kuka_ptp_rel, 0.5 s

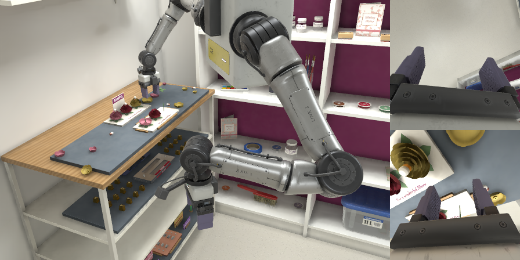R joints 20 97 -74 102 86 -37 -110, 239 -612 89, 0 1 -100, -88 -47 -1, 56. L joints -22 44 1 132 42 -101 28, 266 363 112, 0 0 -100, 0 -100 0, 94. Torso joints 549. Base. Camera 462 1119 742, -22 -87 -45, -96 27 -4

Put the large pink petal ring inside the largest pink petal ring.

R: PTP_REL {A1 0.18, A2 -3.10, A3 -5.39, A4 -22.55, A5 28.69, A6 1.19, A7 -39.62}
